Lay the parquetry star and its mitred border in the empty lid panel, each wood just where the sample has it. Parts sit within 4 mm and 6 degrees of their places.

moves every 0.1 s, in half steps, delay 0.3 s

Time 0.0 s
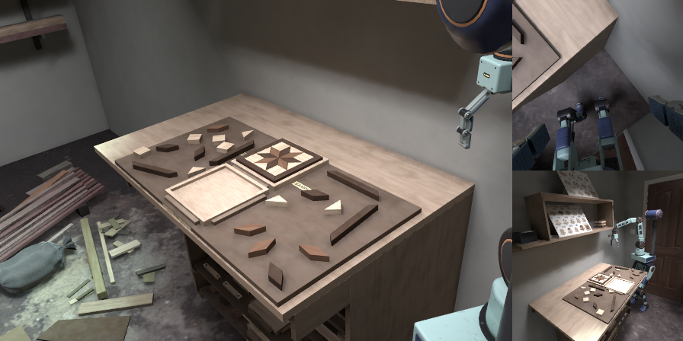C530 R618620474500600501598500522138e598531391

hold
R500496500
R500484500e500484500
R500466500e500466500
R500454500e500456500
R500450500e499458498
R500452500e499458498
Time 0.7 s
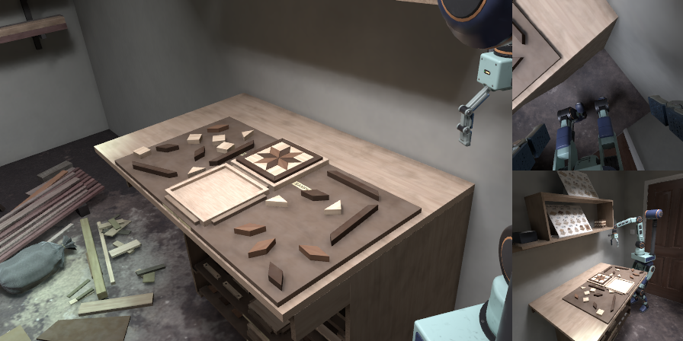C530 R618618474500600500598500522138e598530391

R500456500e500458500
R500460500e501458502
R500460500e500458500
R500462500e500458500
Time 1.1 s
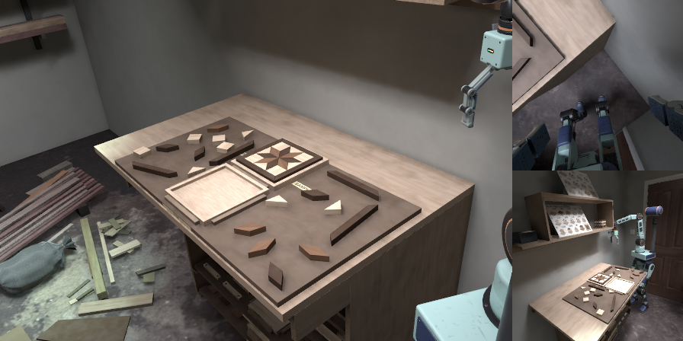C530 R618606474500600501598500522138e598520390

R500470500e499460503
R500486500e499472503
hold
hold
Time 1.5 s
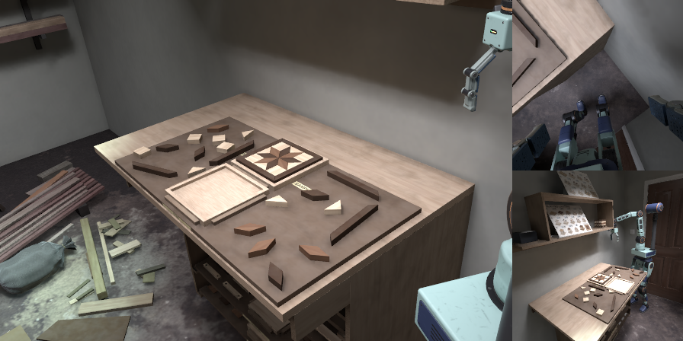C530 R618598474500600501598500522138e598511390

hold
hold
R500498500
B500501499
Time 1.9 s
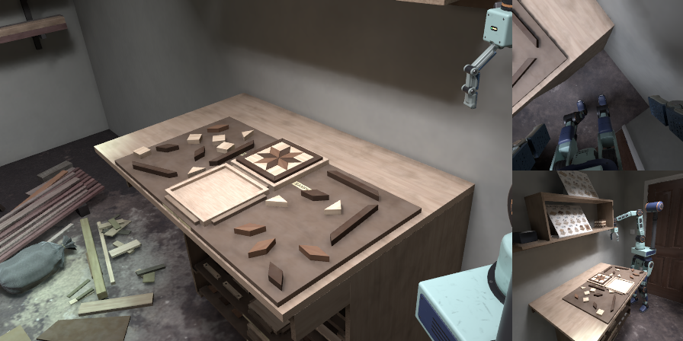C530 R618597474500600501598500522138e598508391

B499503498
B499506497
B499508495
B498511493
B497513492
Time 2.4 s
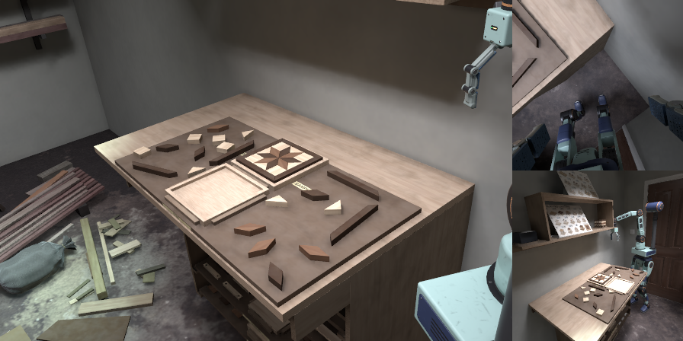C530 R617597474500600501598500522138e598508390

B497516491
B497518489
B497521487
B496523486
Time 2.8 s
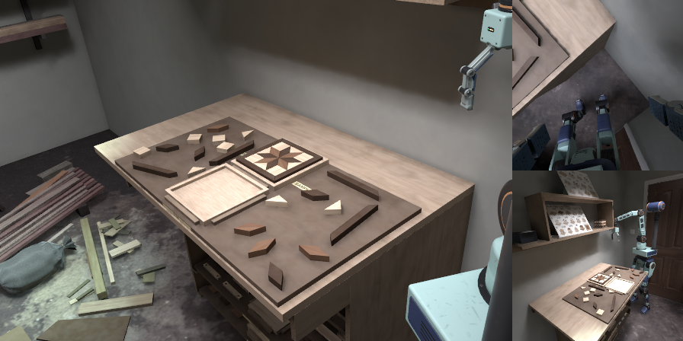C530 R615597471500600501598500519138e594508389

B496525485
B496526484
B496528483
B495531481
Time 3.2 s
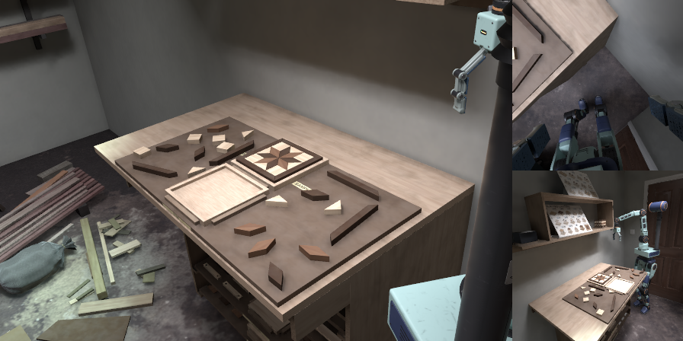C530 R610597467500600501599500516138e586508386

B494532480
B494533480
B494535479
B495536478
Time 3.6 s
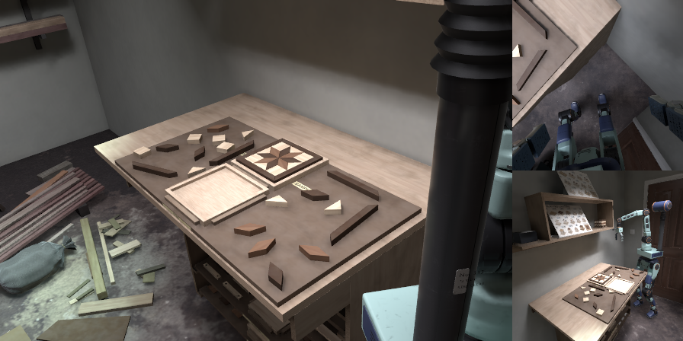C530 R603597462500600501599500510138e575508382

B495537477
B494538477
B493539477
B493540476
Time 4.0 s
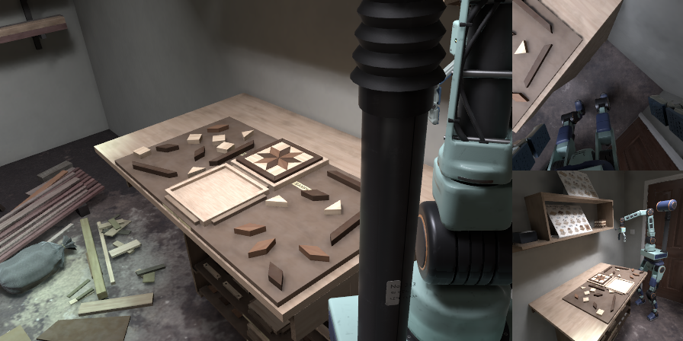C530 R594597456500600501600500504138e561508378

B494540476
B494540475
B494540475
B494540475
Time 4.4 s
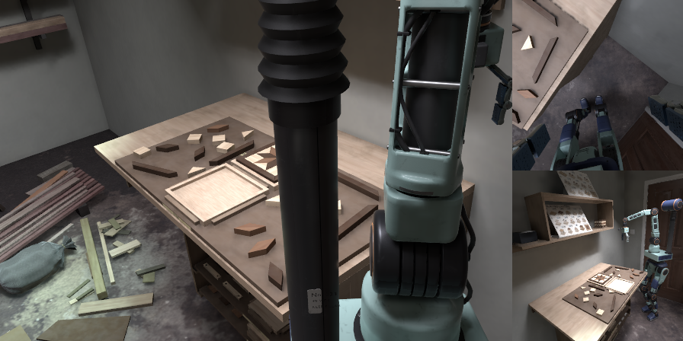C530 R584597450500600501600500496138e545508374

B494539476
B494539477
B494539477
B494538477
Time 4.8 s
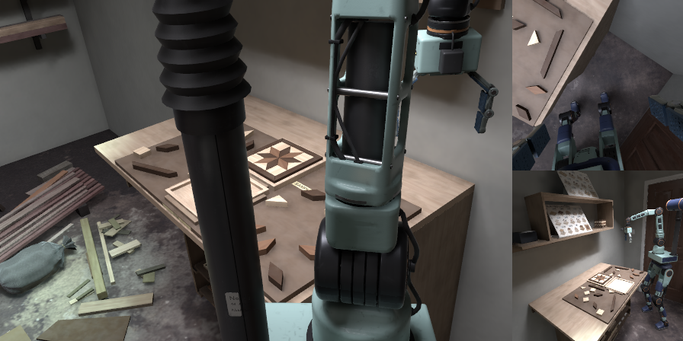C530 R573597444500600501599500489138e529508372

B494537477
B494536478
B494534479
B494533480
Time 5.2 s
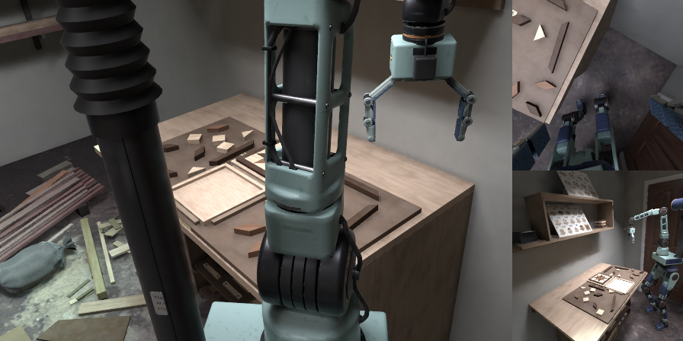C530 R562597440500600501598500482138e513508371

B495532481
B495530482
B496529482
B496527483
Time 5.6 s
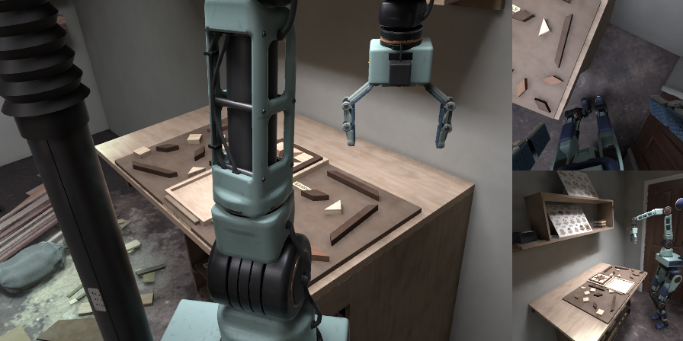C530 R553597437500600501597500476138e498508371

B496524485
B496522487
B496521488
B497518489
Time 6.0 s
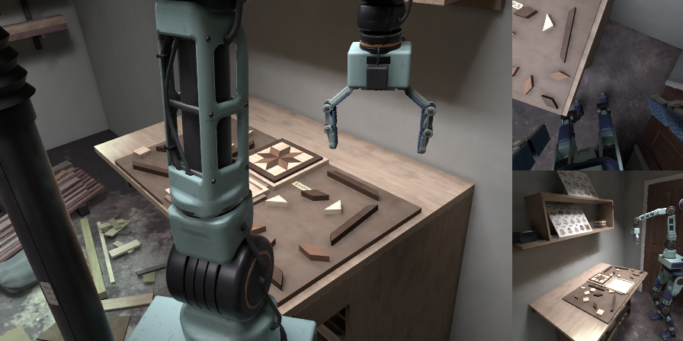C530 R543597435500600501596500471138e486508372

B497515490
B498513492
B498511493
B499508495
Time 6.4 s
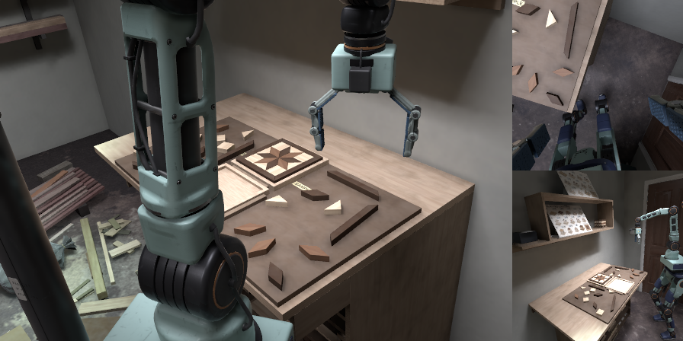C530 R538597433500600501594500467138e478508373

B499506497
hold
B500501499
B500502498
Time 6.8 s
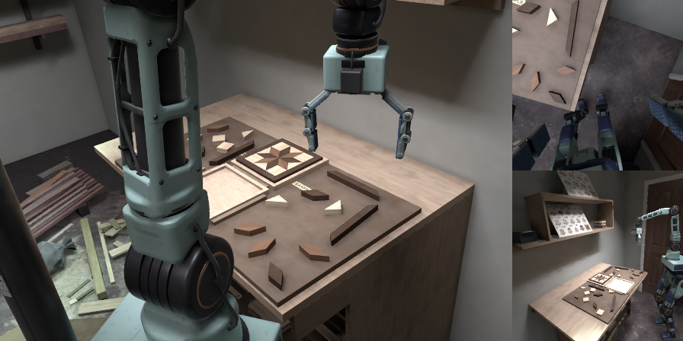C530 R535597433500600501594500465138e473508374

B501505497
B502508495
B503510494
B503513492
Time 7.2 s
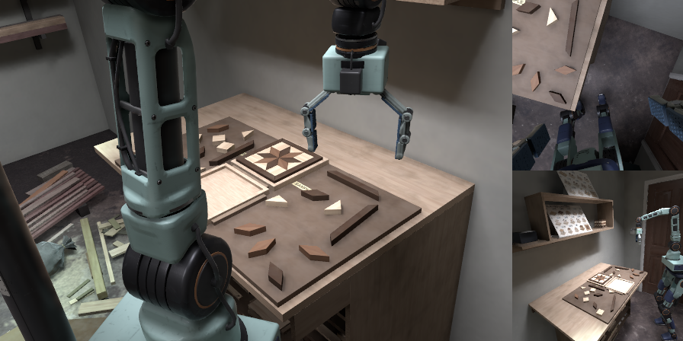C530 R534597433500600501594500465138e472508374

B504516490
B505519488
B506521487
B506522486
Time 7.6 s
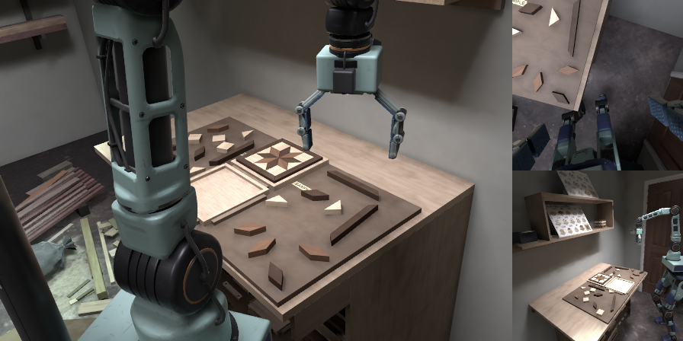C530 R532597434500600501593500463138e469508376

B507525485
B507527484
B508529482
B508530481
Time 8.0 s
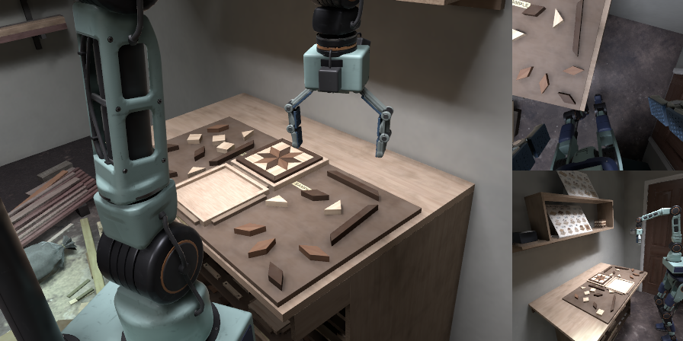C530 R527597437500600501591500459138e462508381

B509532480
B509534479
B510535478
B510536477
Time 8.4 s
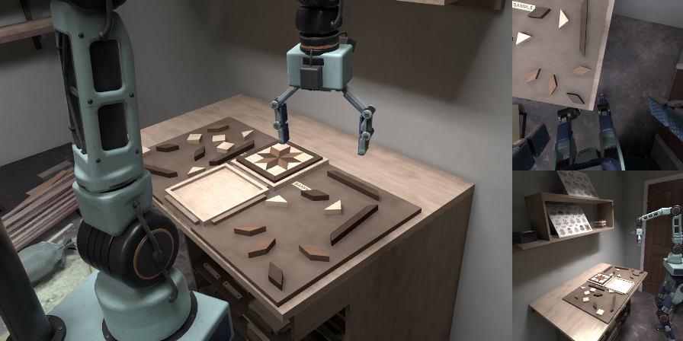C530 R521597441500600501589500454138e453508389

B510537477
B510538476
B511539476
B511540475
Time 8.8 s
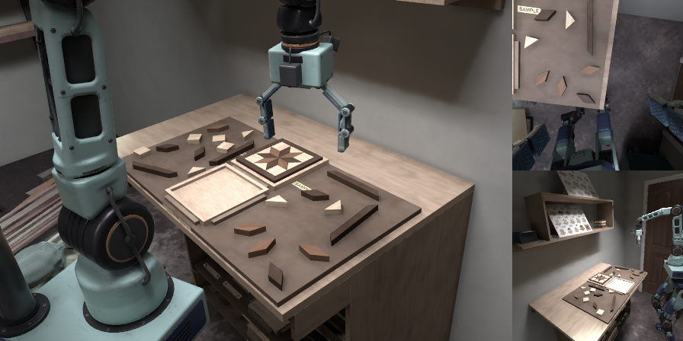C530 R513597447500600501586500448138e443508399

B511539476
B511539475
B511540475
B511540475
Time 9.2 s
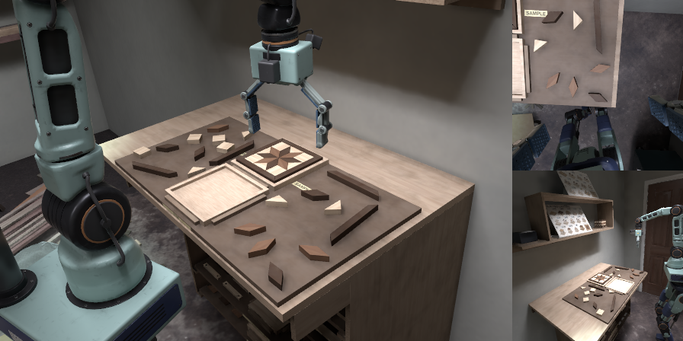C530 R505597454500600501582500442138e431508411

B511539476
B511538476
B510537477
B510537477
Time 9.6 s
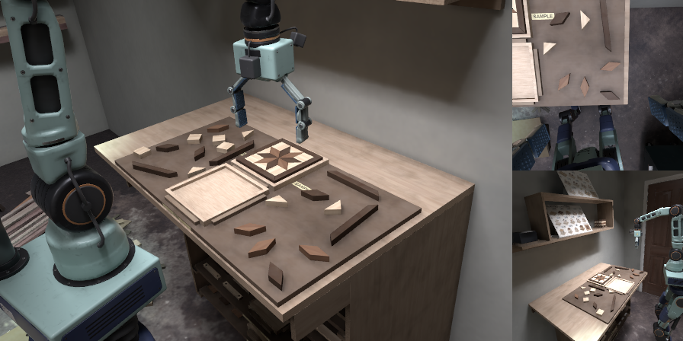C530 R498597461500600501577500436138e421508424

B510536478
B510534479
B509532480
B508531480
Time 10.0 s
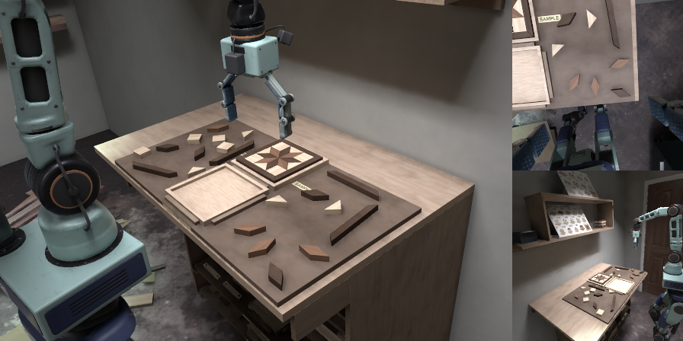C530 R491597469500600501572500431138e412508437

B508529482
B508528483
B507525484
B506523486
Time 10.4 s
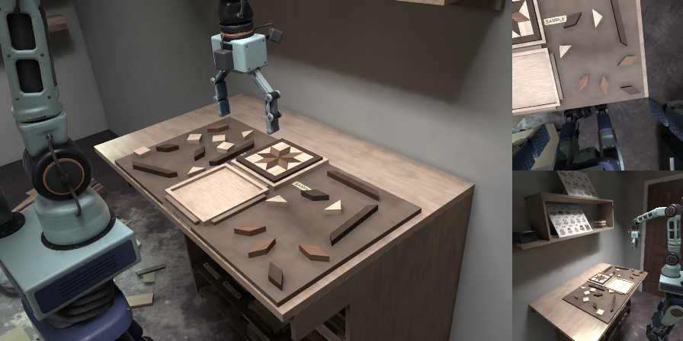C530 R486597475500600501568500427138e405508449

B505520488
B505518489
B504516490
B503514491
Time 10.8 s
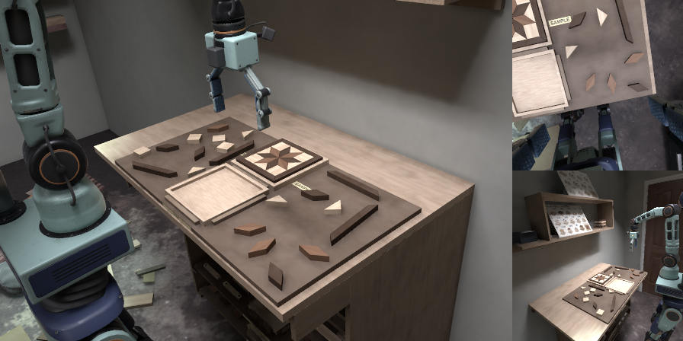C530 R483597481500600501565500424138e400508459

B503511493
B502508495
B501505497
B501503498
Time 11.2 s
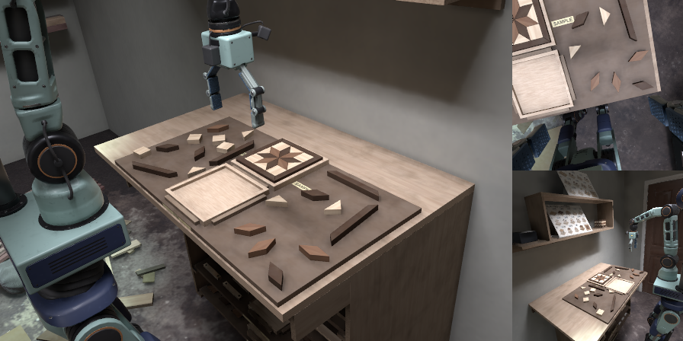C530 R481597484500600500562500422138e397508465

hold
hold
hold
R500502500
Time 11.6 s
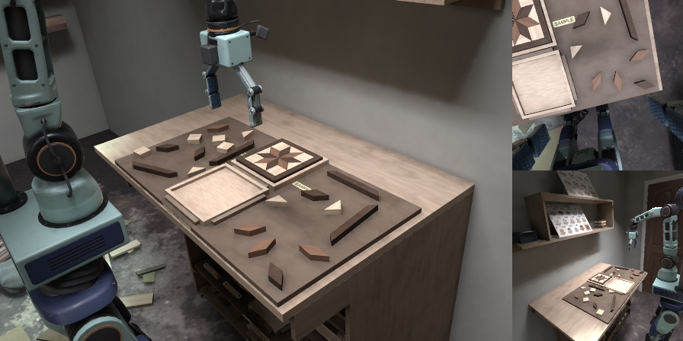C530 R480597485500600501562500421138e396508467

R500514500
R504530500
R525552500
R550574499500498500460
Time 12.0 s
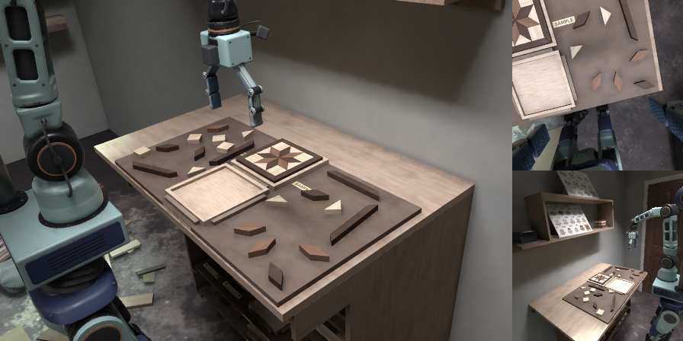C530 R480597485500600501562500421138e397508467

R584600499500496500460
R614620498500494500460
R630634498499494498460
R632640499501494497460
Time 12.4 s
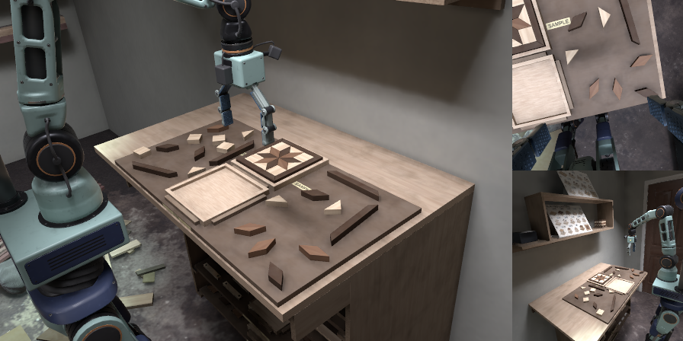C530 R488610485500600501562500422132e404509471

R634638498501494497460
R632626499500494496460
R626608500500494496460
R612584499502494495500
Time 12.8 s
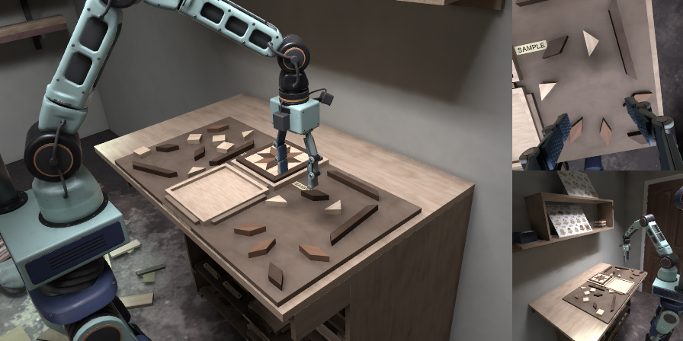C530 R512636485499600500565501424085e436524481

R575554499
R541528500
R517510502
R505502502
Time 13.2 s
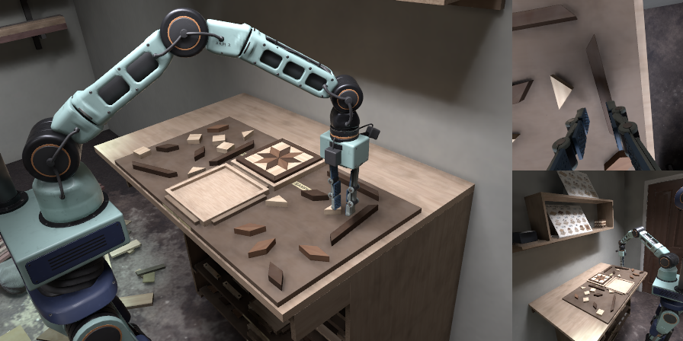C530 R541661484499600500569501427030e461549483

hold
R501498502500500500500
hold
hold
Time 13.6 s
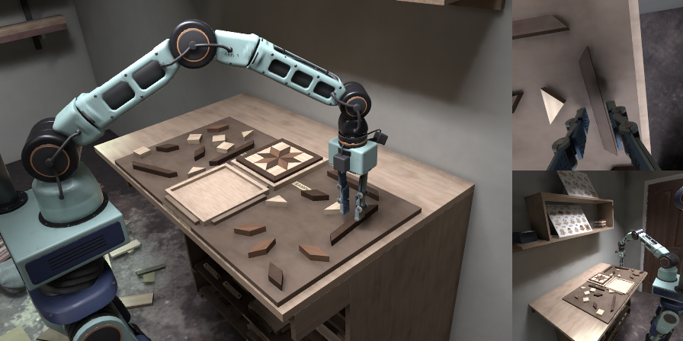C530 R544663485500600501569500427030e465555482

R502508499
R502516499
R502520499
R502520499
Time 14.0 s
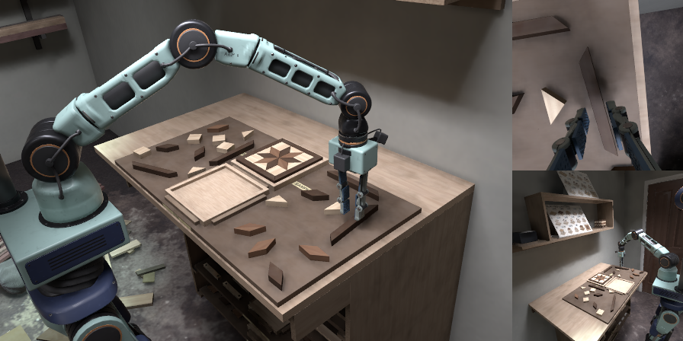C530 R544663485500600501569500427030e465555482

R502514499
R500510500
hold
R499502498500498500480
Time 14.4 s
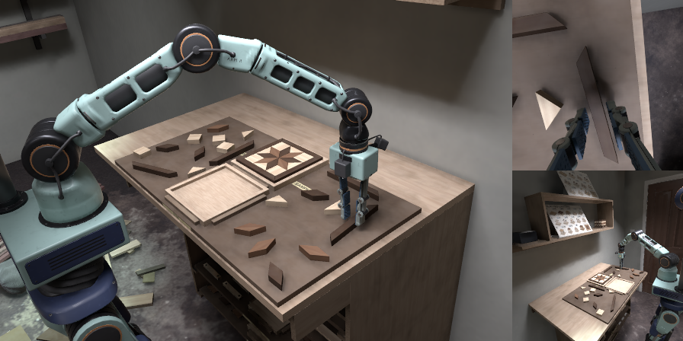C530 R545667484500600501569500427030e466558482

hold
R500498500500500500500
hold
hold
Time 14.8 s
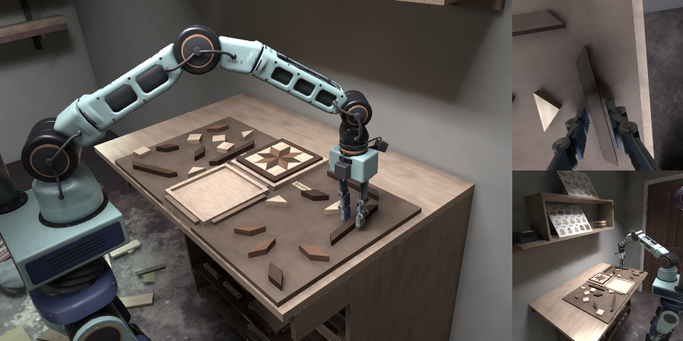C530 R545668484500600501569500428027e467558482

R500500500
R500498500
R500486500
R498472501
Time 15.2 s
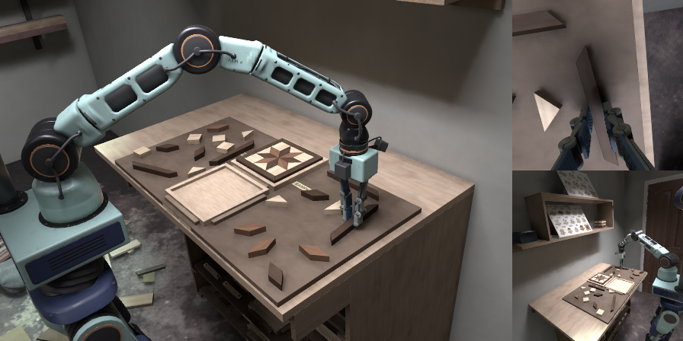C530 R545668484500600501569500428018e467558482

R489464504500506500500
R474462508500512500500
R442472519500526500500
R411484529500540500500
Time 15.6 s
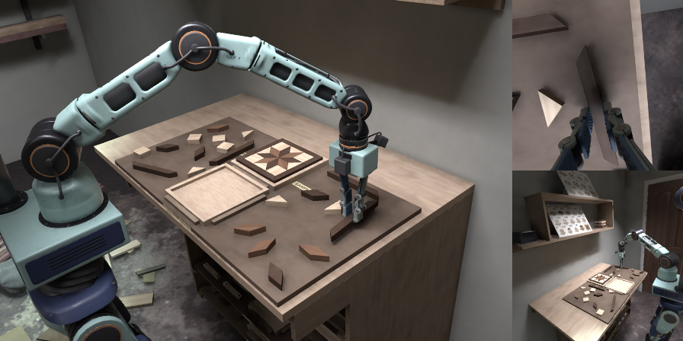C530 R544664485500600501569500427018e466556482

R391492538498550501500
R383496541498554501500
R378500541499554503500
R377500539501554502500
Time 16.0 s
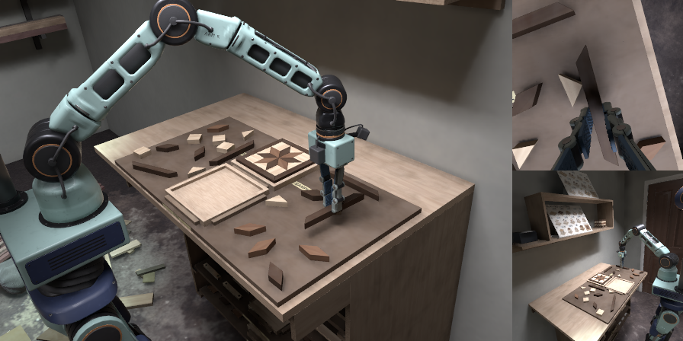C530 R533660488501600501554500416018e457544486

R380500540501556502500
R380500540499556503500e423462534
R378500541499554503500e420466533
R381498542499554503500e421468524
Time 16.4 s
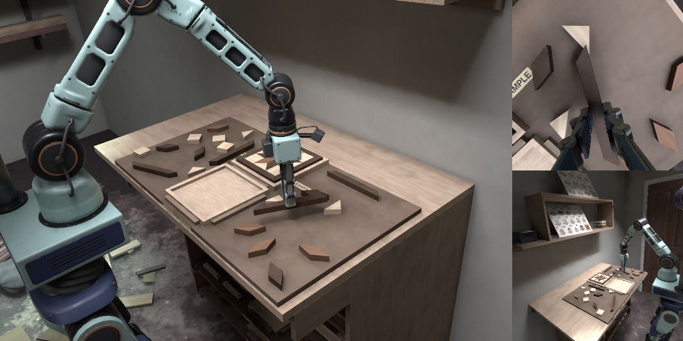C530 R503659498502600501511500401018e441531493

R381500542501556502500e424470515
R381500542500554500500
R378500541498554501500
R380502540499554503500
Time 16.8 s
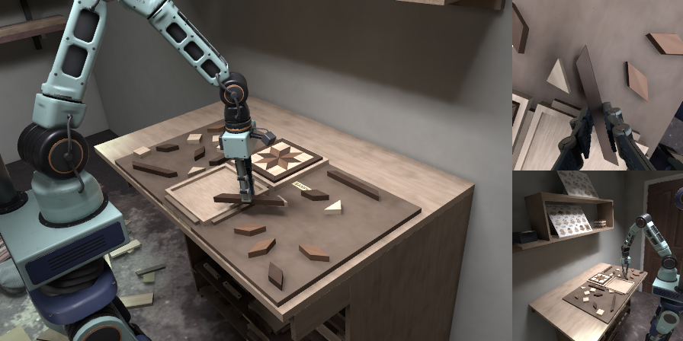C530 R477659507501600500470500405018e423522499

R389506539501552502500
R402506534501546502500
R432504522500532500500
R463502512500518500500
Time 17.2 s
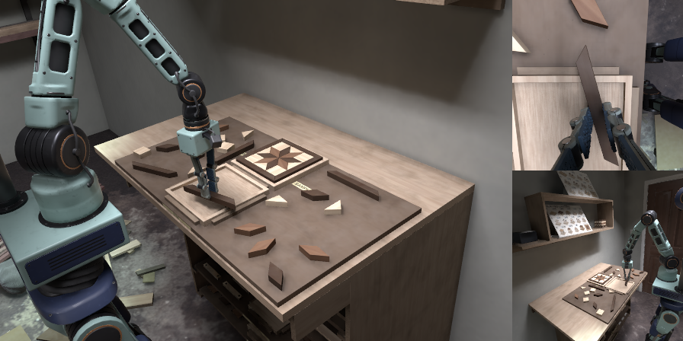C530 R451660516501600500435500424018e406517501

R487502505
hold
hold
hold
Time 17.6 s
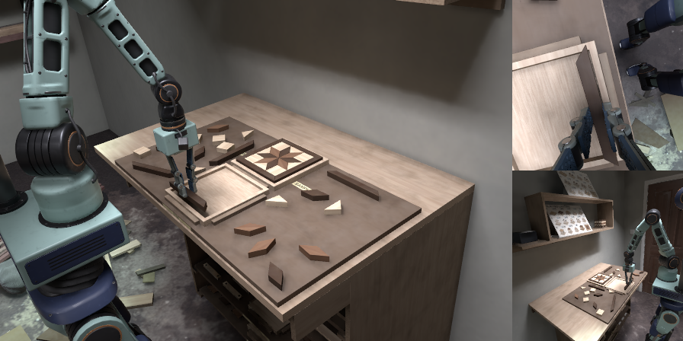C530 R438661520501600499420501439018e397516502

R499502503
R497506504
R497508504
R499508503
R501508502
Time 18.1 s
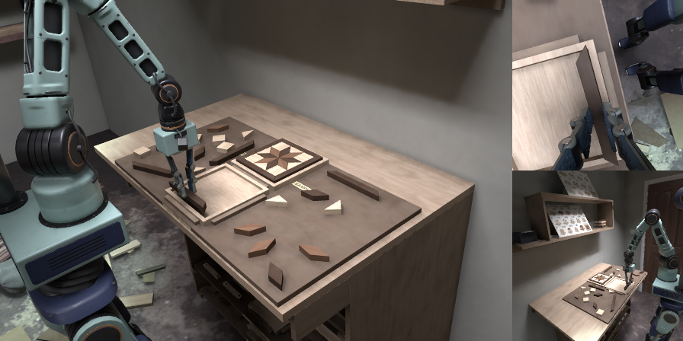C530 R438661520501600499421500439018e397516502

R503508501
R502506499
R502506499497500499500
R500506500
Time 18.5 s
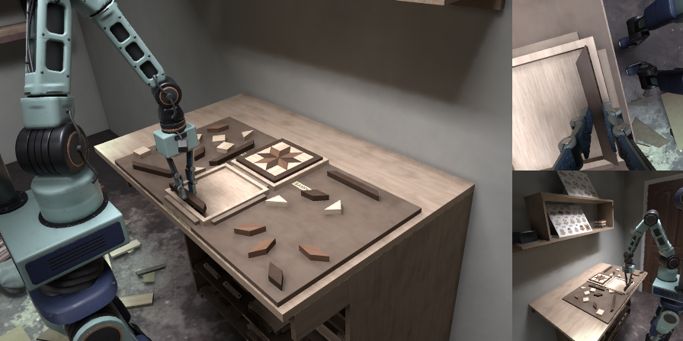C530 R438663521501600499421500439018e398517504

R499504503499500498500
hold
R500504500
R500506500503500501500
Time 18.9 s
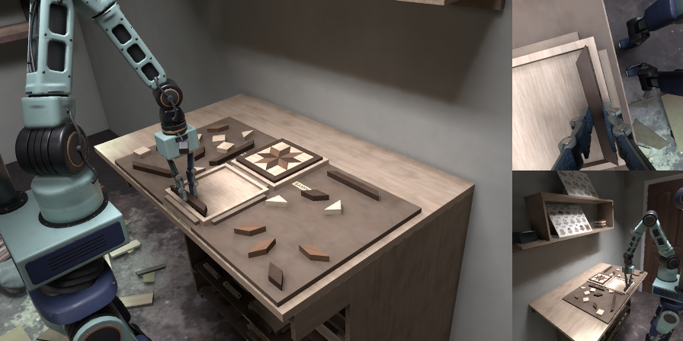C530 R438664521501600498421500439018e398518506

R499510498
R498510497501500502500
R497508499501500502500
hold
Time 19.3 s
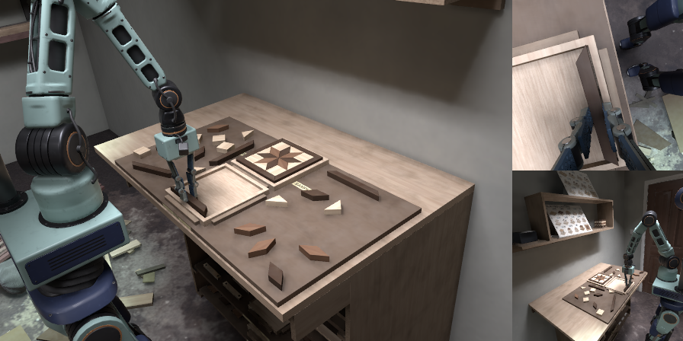C530 R438665521502600499421501439018e399518506

R499502498500500500510
R500502500500500500506
hold
R500500500
